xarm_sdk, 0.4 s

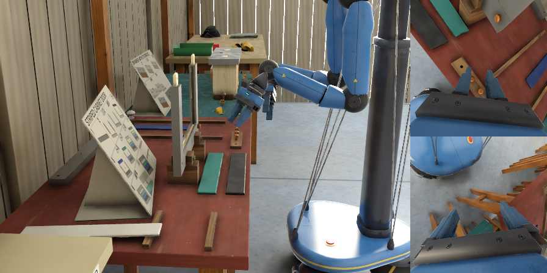R 341 -221 0, 8 56 -83, 19 81 56, 94. L 472 223 87, 53 25 -81, 68 -70 23, 34. Base. Camera 403 1893 555, 10 -95 -30, -99 -10 -1
right.set_servo_cartesian([340.7, -220.7, 0.5, 145.8, -2.5, 168.4])
right.set_gripper_position(850)
left.set_servo_cartesian([471.8, 223.3, 86.6, 164.0, -32.7, 52.8])
left.set_gripper_position(304)
base.move(0.0, 0.0, 0.0)

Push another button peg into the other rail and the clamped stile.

right.set_servo_cartesian([340.7, -220.7, 0.4, 145.8, -2.5, 168.4])
left.set_servo_cartesian([462.6, 213.7, 84.7, 178.7, -34.4, 31.7])
base.move(0.2, 0.1, 0.0)
